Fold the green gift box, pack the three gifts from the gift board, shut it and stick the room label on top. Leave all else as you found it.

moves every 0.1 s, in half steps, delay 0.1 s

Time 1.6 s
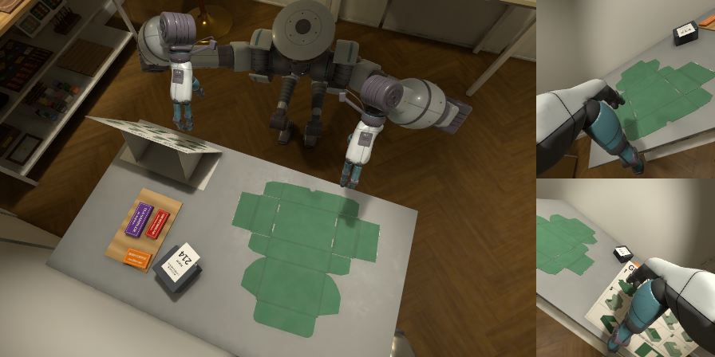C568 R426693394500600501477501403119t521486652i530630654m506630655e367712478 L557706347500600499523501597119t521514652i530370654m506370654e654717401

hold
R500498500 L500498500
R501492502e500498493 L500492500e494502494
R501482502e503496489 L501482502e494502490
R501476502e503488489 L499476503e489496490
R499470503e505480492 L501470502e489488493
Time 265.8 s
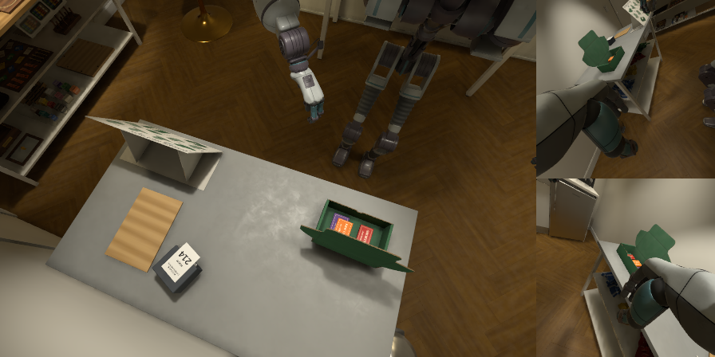C568 R531717408504600492537492407028t522534653i530582655m506582655e483643541 L733720356500600500594500533066t521485653i530399655m506398655e802630458

hold
hold
hold
hold
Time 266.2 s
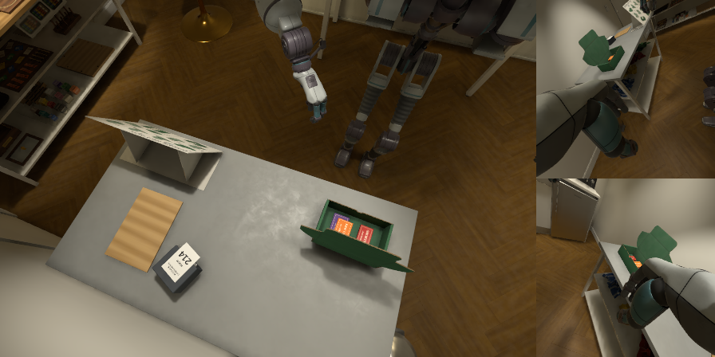C568 R531717408504600492537491408028t522534653i530582655m506582655e483643541 L734720357500600500594500533066t521485653i530399655m506398655e803630459

hold
hold
hold
hold
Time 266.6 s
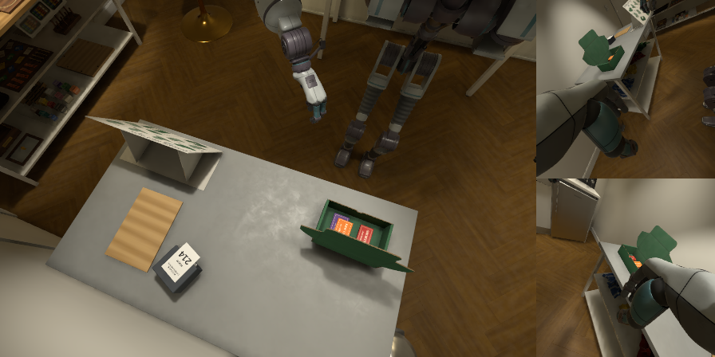C568 R532717408504600492537491408028t522534653i530582655m506582655e483643541 L734720357500600500594500533066t521485653i530399655m506398655e803630459

R498500492 L492500495m500501500
R488500453503508493500 L461500474504496502500t500496500i500504500m500504500
R478502413504516488500 L426500451507490503500t500493500i500507500m500508500
R470506387505518485500 L408500436508488505500t500490500i500510500m500510500
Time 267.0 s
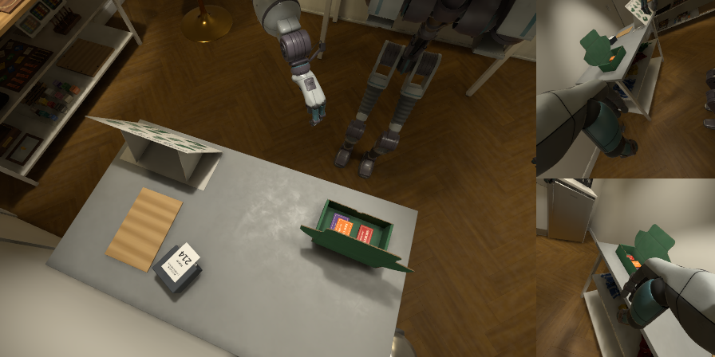C568 R530717399508599494532491406028t522534653i530582655m506582655e479651532 L727720352499600502593500536059t521482653i530403655m506403655e804631450

R469506381506518487500 L404500434508488505500t500489500i500511500m500510500
R472502386506518487500 L408498436506488506500t500490500i500511500m500510500
R475498392505520485500 L410498439506488506500t500491500i500505500m500506500
R473498393503520486500e488560398 L409496440506488506500t500498500i500504500m500505500
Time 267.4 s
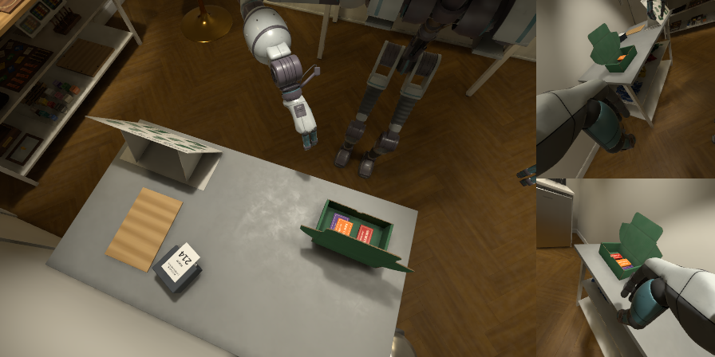C568 R524718375518598497518494402028t522534653i530582655m506582655e472669510 L706719339495600508590501544034t522469653i530415655m506415655e803635427

R471500389504520488500 L408498439505490504500t500497500
R470502387504520488500 L408500436505488504500t500497499i500504499m500502499
R470504387504520488500 L408500436506488506500t500499500i500501500m500501500
R471502389504518488500 L408498439506488506500t500499500
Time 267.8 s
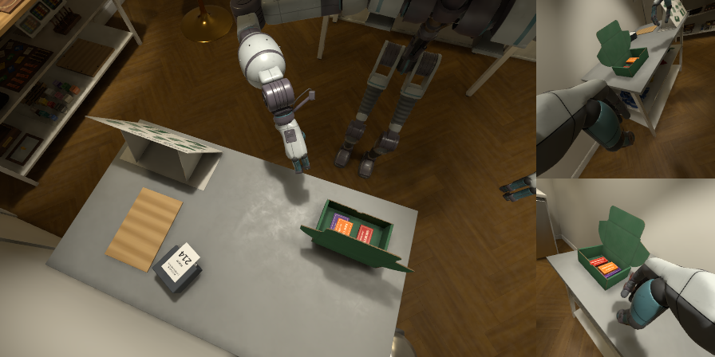C568 R518718352528596499504498400028t522534653i530582655m506582655e472681488 L686719326491599513586501552028t522466653i530419654m506418654e799647404

R476498393503518486500 L408496439506488506500
R480498412499520482500e510524436 L409498438503488505500
R483500436493520476500e508518470 L409498438503488505500
R484500454490522471500e505518492 L408498439506488506500e442560411
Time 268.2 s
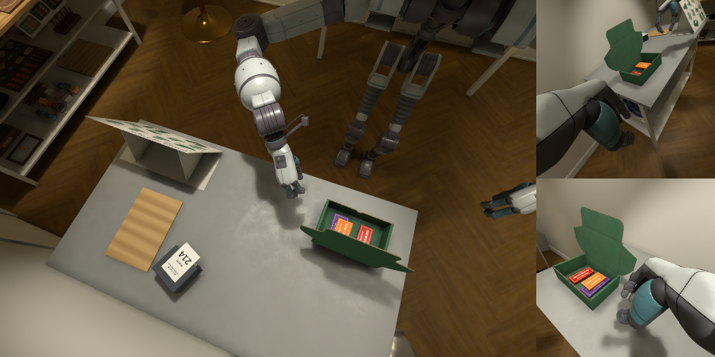C568 R515718333541591495491499400028t522534653i530582655m506582655e474687473 L667719313486598517581501559028t522466653i530418655m506418655e790662384

R488500461489522469500 L408496439506488506500
R489498462486522469500 L407496437505488504500
R491500461486520469500 L409500438505488504500
R493502460488520468500 L409500438505488504500
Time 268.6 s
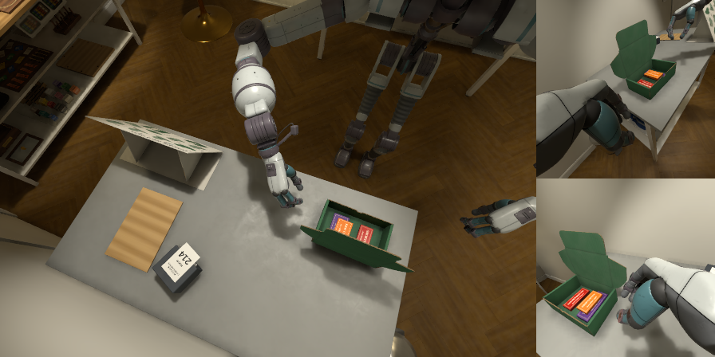C568 R513718324559579481475495403028t522534653i530582655m506582655e475692472 L647718301481596521576501565028t522466653i530418655m506418655e775674365

R495500461488520468500 L409498438505488504500e420534429
R494502462488520468500 L410498435505488504500e418528433
R494500462488520468500 L415496436506486506500e423524441
R495504461488520468500 L436500447508484514500e446524465
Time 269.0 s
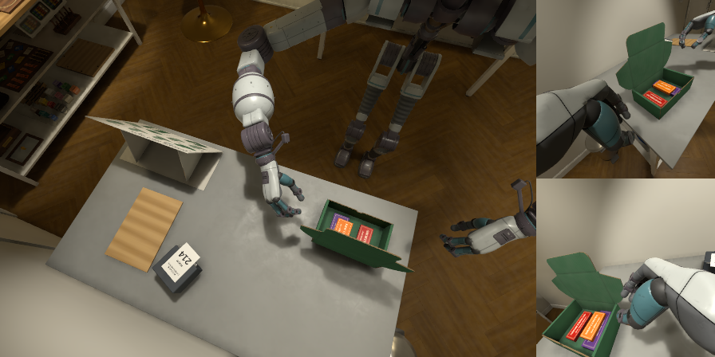C568 R513717315572561466460495408028t522534653i530582655m506582655e478699471 L627717288476594524570499572028t522466653i530418655m506418655e758680351

R496502463488522468500 L458500457511482522500e477522488
R498496462488522468500 L475500466512480528500
R500502465489518469500 L480502470513480530500
R500500477493512481500 L479500468514480531500
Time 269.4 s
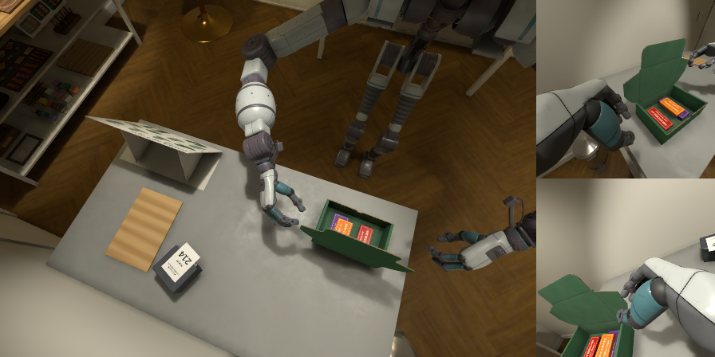C568 R512716306577540451447499415028t522534653i530582655m506582655e481706469 L619717280456585529559504580028t522466653i530418655m506418655e754685350

L476502468516480530500
L476502468516478530500
L477500469514478531500
L478502471514480531500
